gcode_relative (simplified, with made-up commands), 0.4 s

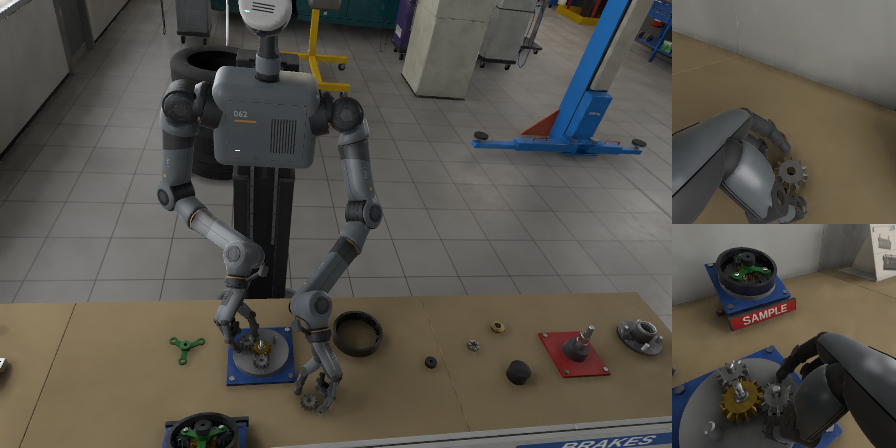R 525 -34 37, 37 45 -81, 68 -73 -9, 29, tips 17 15 123, 26 77 125, 6 44 72, -13 41 64. L 681 132 17, 47 -42 -78, -58 -81 9, 35, tips 16 -11 123, 27 -82 125, 6 -44 75, -13 -40 67. Base. Camera 1277 1 1034, -77 16 -62, 10 99 13

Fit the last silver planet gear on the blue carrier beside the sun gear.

T1 G91 G1 X0.0 Y0.0 Z0.0 A0.0 B0.0 C0.0 S28.5
T1 M100 (ring) 0.2 -0.2 1.0
T2 G91 G1 X0.2 Y-0.2 Z-2.6 A0.0 B0.0 C0.0 S17.2
T2 M100 (thumb) 0.1 -13.6 0.0
T2 M100 (index) -0.6 12.2 0.0
